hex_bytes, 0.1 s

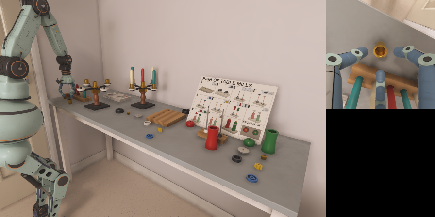R -676 405 1397, 0 100 1, -71 0 70, 52, tips 0 -34 147, 30 17 146, -30 17 147. Base. Camera 475, 1 33 94, 100 -3 0

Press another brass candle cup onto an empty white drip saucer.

80D7FC885800800800AA18007DA80081E8158007E48137F4800800800
